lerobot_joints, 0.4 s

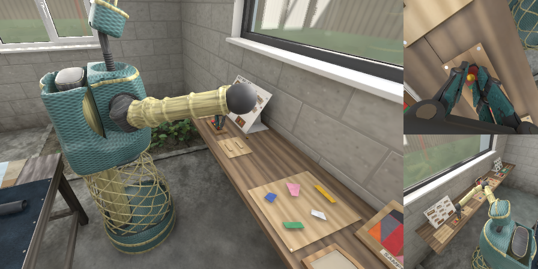R joints 115 43 59 120 99 69 -147, 625 -139 53, 0 0 -100, -62 78 0, 19. Torso joints 598. Base. Camera 32 -1070 733, 36 74 -57, 90 -44 1
{"j1.pos": 115.0, "j2.pos": 42.9, "j3.pos": 58.6, "j4.pos": 120.5, "j5.pos": 99.2, "j6.pos": 69.3, "j7.pos": -147.5, "grip.pos": 17, "t1.pos": 597.5, "forward.pos": 0.0, "left.pos": 0.0, "turn_left.pos": 0.0}

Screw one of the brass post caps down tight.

{"j1.pos": 115.0, "j2.pos": 42.9, "j3.pos": 58.6, "j4.pos": 120.5, "j5.pos": 99.2, "j6.pos": 69.3, "j7.pos": -147.5, "grip.pos": 0, "t1.pos": 597.5, "forward.pos": -0.1, "left.pos": 0.0, "turn_left.pos": 0.0}
